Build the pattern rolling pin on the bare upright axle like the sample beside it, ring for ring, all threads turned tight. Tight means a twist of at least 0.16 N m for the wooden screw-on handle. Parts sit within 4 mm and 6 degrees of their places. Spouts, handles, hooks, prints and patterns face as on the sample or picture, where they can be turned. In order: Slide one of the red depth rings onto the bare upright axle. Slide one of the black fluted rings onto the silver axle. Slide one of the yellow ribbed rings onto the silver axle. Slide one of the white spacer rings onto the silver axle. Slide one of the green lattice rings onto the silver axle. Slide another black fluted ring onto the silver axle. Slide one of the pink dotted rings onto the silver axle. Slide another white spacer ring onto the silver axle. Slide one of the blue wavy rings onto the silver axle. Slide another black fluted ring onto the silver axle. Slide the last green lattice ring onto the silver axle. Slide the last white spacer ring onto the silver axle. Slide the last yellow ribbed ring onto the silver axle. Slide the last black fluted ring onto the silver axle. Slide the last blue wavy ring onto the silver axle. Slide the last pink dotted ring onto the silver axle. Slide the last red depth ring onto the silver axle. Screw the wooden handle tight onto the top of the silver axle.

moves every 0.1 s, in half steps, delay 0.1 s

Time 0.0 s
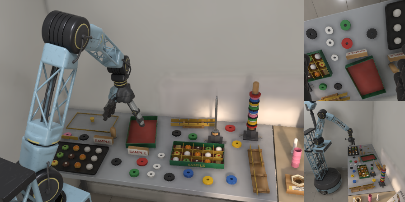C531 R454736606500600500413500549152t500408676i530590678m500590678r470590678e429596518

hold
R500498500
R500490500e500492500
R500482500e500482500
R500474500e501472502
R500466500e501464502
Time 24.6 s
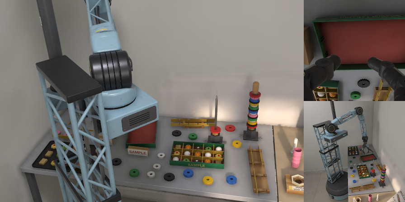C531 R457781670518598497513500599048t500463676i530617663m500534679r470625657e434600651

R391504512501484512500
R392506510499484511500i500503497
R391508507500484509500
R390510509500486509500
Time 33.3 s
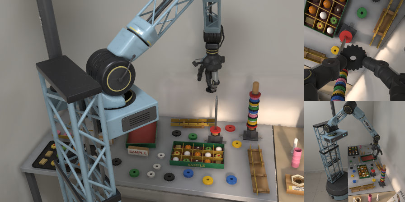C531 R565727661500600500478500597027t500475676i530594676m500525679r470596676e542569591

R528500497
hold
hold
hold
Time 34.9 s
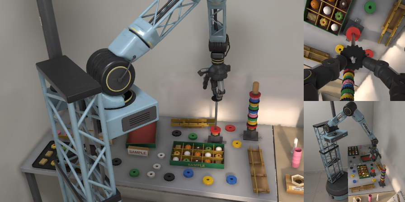C531 R569737653501600502479498598027t500475676i530594676m500525679r470596676e546573590

R494528499504500482500
R491524500505500480500
R491518500504500482500
R496514498502500486500
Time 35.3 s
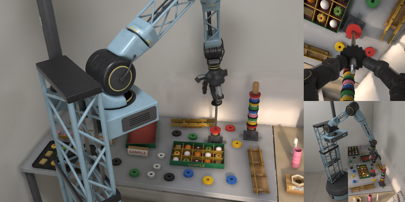C531 R568744653511599504479499598027t500475676i530594676m500525679r470596676e539573600

R497514497503500488500
R496516498503500488500
R496516500501500487500
R496514500501500487500
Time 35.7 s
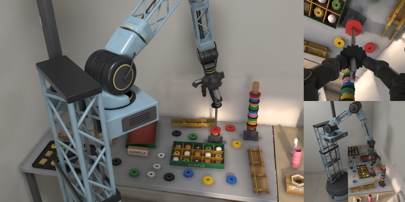C531 R568747653520598506479498598027t500475676i530594676m500525679r470596676e526573613

R495516497501500487500
R496516498501500487500
R497514501501500487500
R496514500501500487500
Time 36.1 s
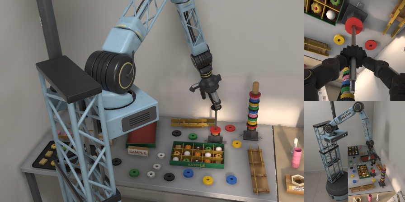C531 R567750653529595508478499598027t500475676i530594676m500525679r470596676e509577628

R496514500501500487500
R496516500501500487500e408550561
R497518501502500486500e413556555
R498528499502500486500e411572556
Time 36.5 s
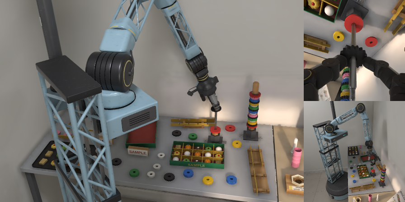C531 R566753653536593509478499598027t500475676i530594676m500525679r470596676e490585642

R496542498503500488500e419590553
R498560499502500492500e445592543
R500572500e474590532
R501578498
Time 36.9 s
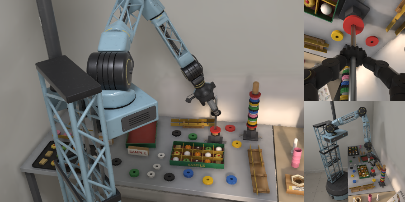C531 R566761653544589511478499598027t500474676i530594676m500525679r470596676e476601652

R500578500
R498572499
R498562499
R500546500
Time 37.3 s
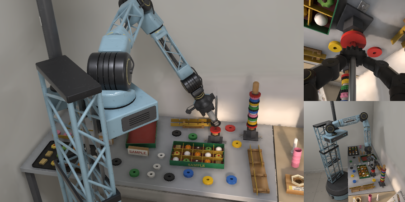C531 R566778653544589510479499598027t500474676i530594676m500525679r470596676e475619656

R500528500
R500512500
hold
hold
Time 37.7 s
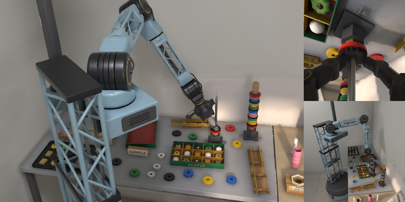C531 R566784653544589511478499598027t500474676i530594676m500525679r470596676e474626657

R500502500i500501500m500486495
R500500500t500504498i500509496m500492497r500508495
Rt500496500i500522488m500502499r500517490
R498496499t500499500i500522487m500500499r500523485
R491490496t500496500i500516489m500505500r500519487
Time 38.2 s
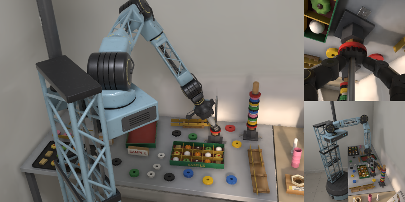C531 R566784653544589511478499598028t500473676i530603672m500524678r470603672e474625657

R482484487t500492500i500512490m500508500r500514489
R470478469t500490500m500510500
R463476446t500489500m500511500
R468480421498500504500t500489500m500511500e475490502
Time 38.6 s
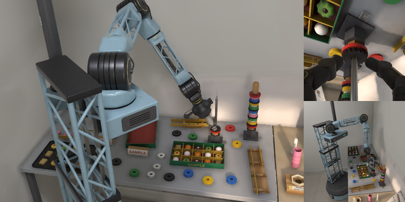C531 R562781650544589511478499598041t500467676i530622659m500531678r470623658e470623657

R475484405497500507500
R492488397497500512500
R511492395495500515500e581478487
R534494401496500518500e593494483
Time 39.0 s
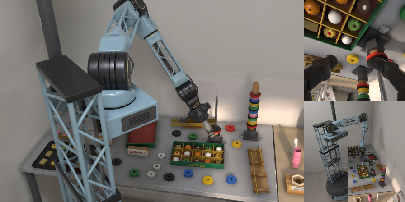C531 R557777630540591510478499598061t500457676i530624657m500541678r470625657e470620657

R555496413495500520500e589512484
R575500438493500519500e588520481
R591502465493500519500e587522478
R595506495495500520500e592508472
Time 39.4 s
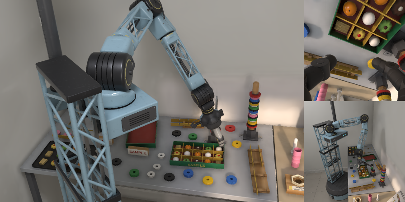C531 R567777612528596507478500597062t500456676i530624657m500542678r470625657e489622654

R594510521495500520500e587508469
R585516546495500520500e572518472
R576522566494500517500e550534481
R561528579495500515500e531550490
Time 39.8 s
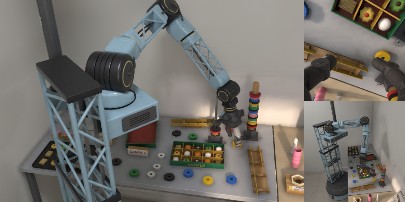C531 R587779616513599503478500597062t500456676i530624657m500542678r470625657e507626647

R544536586498500514500e520562494
R526540582499500511500
R512536578499500506500
R501530560500500504500
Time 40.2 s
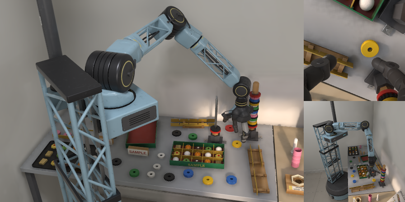C531 R597787634502600500478501597062t500456676i530624657m500542678r470625657e512639646

R498520539
R499510517
hold
R499500502
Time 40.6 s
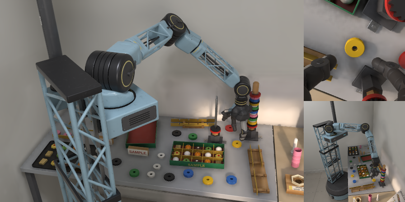C531 R598792643500600499478501597062t500456676i530624657m500542678r470625657e512645646

hold
Rt500501500
R501506498m500498500
R500514500t500504499i500498502m500494499r500497503
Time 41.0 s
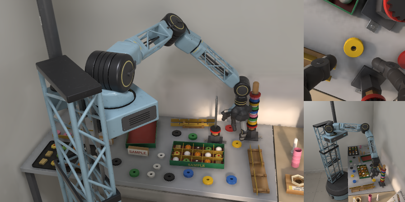C531 R597792643500600500478500597062t500456676i530624657m500542678r470625657e512645646

R498532499t500502500i500501500m500498500r500500501
R498548499t500503500i500500501m500497500
R498554499t500500501i500501499m500501501r500501499
R500550500
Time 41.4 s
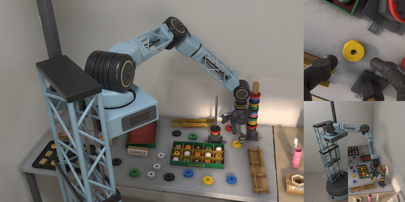C531 R597798643500600500478500597057t500459676i530625657m500539678r470624658e513650645

R500536500501500498500t500503500m500497500
R501524498t500505500m500495500
R500512500t500506500m500495500
Rt500505500m500495500
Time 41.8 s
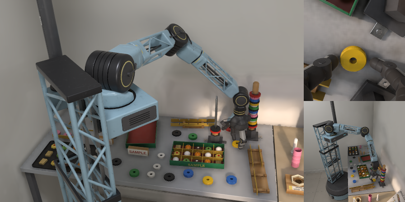C531 R597807643500600500478500597053t500461676i530621661m500537678r470623658e514657643

Rt500505500m500495500
Rt500505500m500495500
Rt500501500m500499500
Rt500504499i500503497m500494499r500500499
Rt500506498i500499501m500490497r500496503
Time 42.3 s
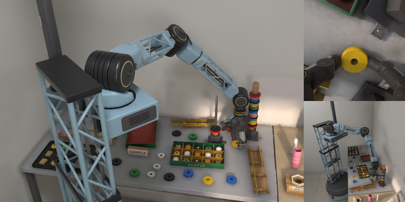C531 R597807643500600500478500597044t500465676i530620661m500533678r470623658e514657643

R500494500t500508498i500495504m500487497r500493506
R500484500i500493506m500488497r500493506
R497470501t500508498i500492506m500487497r500494504
R495456502i500493505r500495504
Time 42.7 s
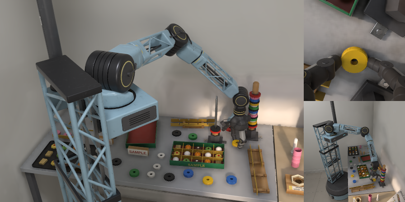C531 R597806643500600500478500597043t500466676i530616664m500532678r470615666e514656644

R495456502r500495503
R495468502500498500500i500499501r500494504
R498482499
R500492500i500501499r500495503
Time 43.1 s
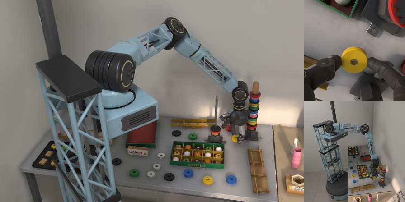C531 R596797644501600500477500597042t500466676i530607671m500532678r470608670e511649646

Rr500498501
hold
Ri500497502r500499501
R498492499
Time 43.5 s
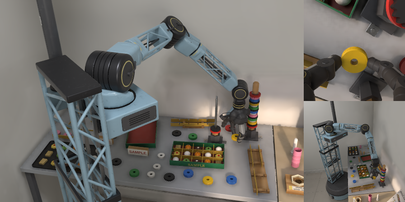C531 R596797644500600500477500597042t500466676i530607670m500532678r470604673e511648646

R497478501
R492454503500496500500r500503498
R487428505500494500500
R484408506499494502500
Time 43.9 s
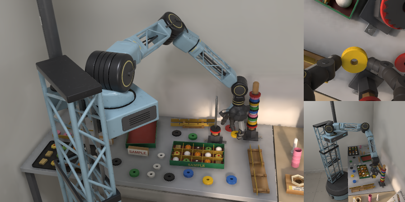C531 R595789644501600500475500597042t500466676i530604672m500532678r470604673e510644647

R481396507499492502500
R481392507499490502500i500501499r500499500
R481390509497490501500
R481392509497490501500i500500499r500498501
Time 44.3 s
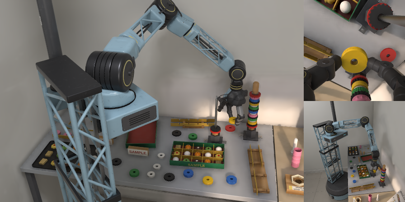C531 R591767646500600501469500595042t500466676i530604672m500532678r470605672e503626649

R478392510499490502500i500498501r500495502
R473394510499490502500i500496502r500495503
R471394511498490499500i500494503r500495502
R459406517497492501500i500496502r500495502
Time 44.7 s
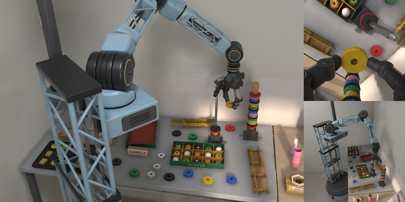C531 R586744648501600501462500592042t500466676i530602673m500532678r470601674e493608649

R452422518499494502500i500496502r500497501
R458448514i500497501r500496502
R469472510
R481490507i500497501r500498501
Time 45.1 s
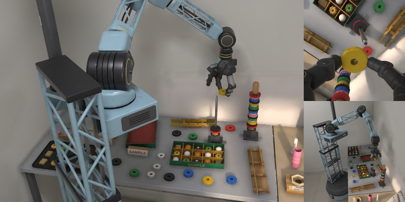C531 R577729651501600501458500591042t500466676i530597676m500532678r470596676e482595648

hold
hold
R491504500
R480510504
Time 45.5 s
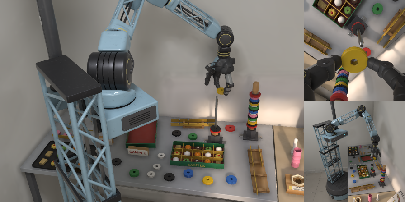C531 R575728652500600500458500591042t500466676i530595676m500532678r470595677e479594648

R472518507
R475524506
R486526502
R496526500
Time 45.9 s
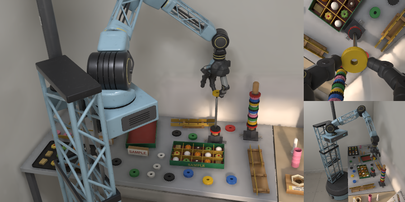C531 R570733653500600500458500591042t500466676i530595676m500532678r470595677e476595649

R498526499
R498526499500498500500
R500530500
R500534500502500496500
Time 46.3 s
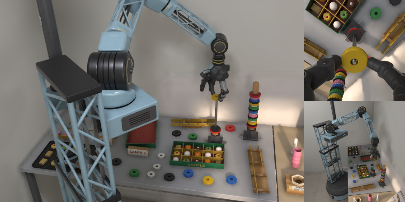C531 R569738653500600500458500591042t500466676i530595676m500532678r470595677e477598651

R500536500509500484500
R494536499514500474500
R493534497514500469500
R495532497514500469500e484486497
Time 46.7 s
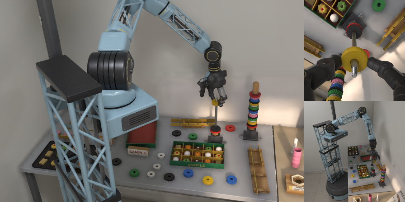C531 R569747653513599507458499591042t500466676i530595676m500532678r470595677e476600651

R495530497513500473500e479502503
R494528495511500476500e455534517
R495526497508500477500e428568528
R496528500511500476500e411594532
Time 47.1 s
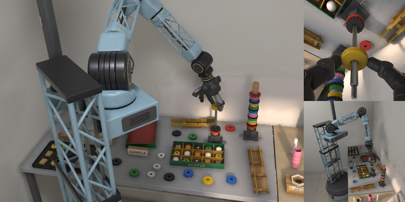C531 R568753652531594515458500591042t500466676i530595676m500532678r470595677e470602653

R496534500512500475500e406608527
R499544497510500478500e427604519
R501560498e466590513
R502570501e490582508
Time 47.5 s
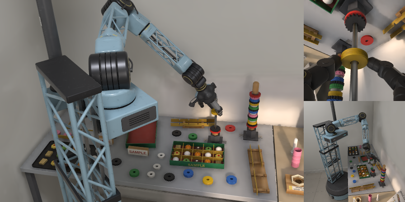C531 R568760652544587520458500591042t500466676i530595676m500532678r470595676e454622658

R500574500
R498570499
R498564499
R500552500
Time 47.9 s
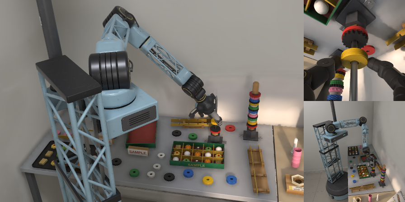C531 R568777652545587521458500591042t500466676i530595676m500532678r470595676e454638659

R500536500e496542498
R500518500t500504499m500494499
Rt500501500m500499500
R499498502t500499500m500501500
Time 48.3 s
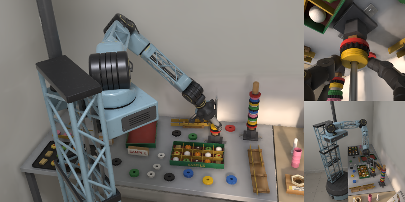C531 R568784652545587521458500591043t500466676i530595676m500532678r470595676e454646659

R499496502t500499500
R499496502t500499500m500501500
Rt500499500m500501500
Rt500495500i500502499m500505500r500502499
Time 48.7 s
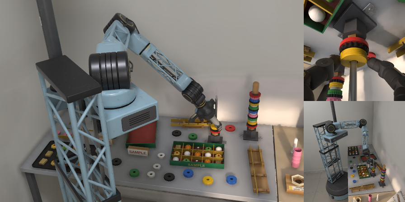C531 R568783653545587521458500591046t500464676i530595676m500533678r470595676e454646659

Rt500492500i500515492m500507500r500516492
Ri500520489r500519489
Rt500496500i500520488r500516490
Rt500499500i500512492m500502500r500511492
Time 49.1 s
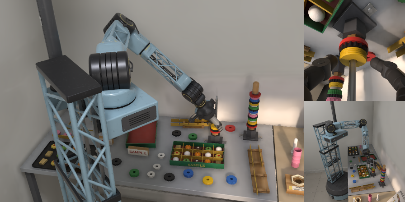C531 R568783653545587521458500591059t500457676i530611668m500539678r470610669e454646659

Rt500493502i500506495m500508502r500510492
Rt500477505i500504496m500524504r500509493
Rt500461502i500505496m500539502r500507494
Rt500458498i500509492m500539498
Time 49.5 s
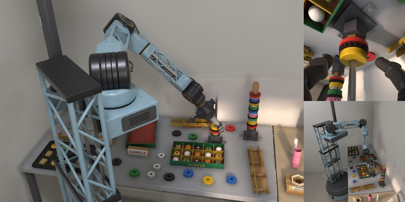C531 R568783653545587521458500591075t500450678i530617664m500549681r470620661e454646659

Rt500472497m500528496r500502498
Rt500485497i500505496
Rt500491497i500504496
Rt500495498i500502498m500502499
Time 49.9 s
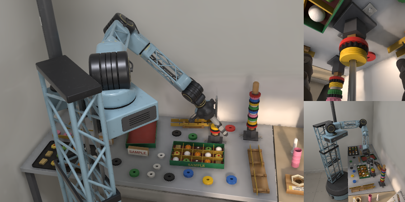C531 R568783653545587521458500591152t500411678i530623659m500588679r470624657e454646659

R498498499t500499499m500499500
R490494493t500505500m500495500
R475492487t500508500m500492500
R454488475499496502500t500510499m500490499
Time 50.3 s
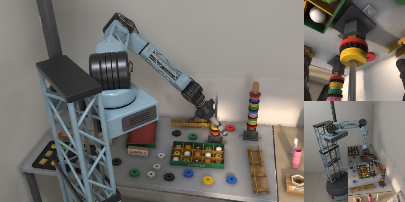C531 R567782652545587521458500591152t500411677i530625657m500586679r470624657e453645659

R434486465497490505500t500509499m500490499
R419488452494484508500t500509499m500490499e447492496
R410492446492478512500t500507499m500490500e450496495
R407496444491474516500t500507499m500490500e456496495
